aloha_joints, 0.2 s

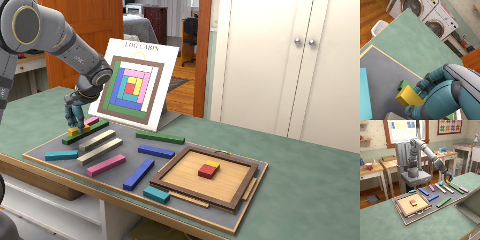R joints 9 20 20 105 37 46 -88, 447 161 76, 0 -1 -100, 28 96 -1, 20, tips 13 21 105, 18 53 105, 3 54 105. Torso joints 486. Base. Camera -163 -468 466, 82 41 -39, 45 -89 4
[0.160, 0.358, 0.353, 1.836, 0.647, 0.801, -1.543, 0.25, 0.013, 0.021, 0.105, 0.018, 0.053, 0.105, 0.003, 0.054, 0.105, 0.486, 0.000, 0.000, 0.000]

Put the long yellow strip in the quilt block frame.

[0.261, 0.284, 0.259, 1.912, 0.664, 0.754, -1.468, 0.06, 0.013, 0.029, 0.103, 0.018, 0.049, 0.104, 0.003, 0.052, 0.105, 0.486, 0.000, 0.000, 0.000]
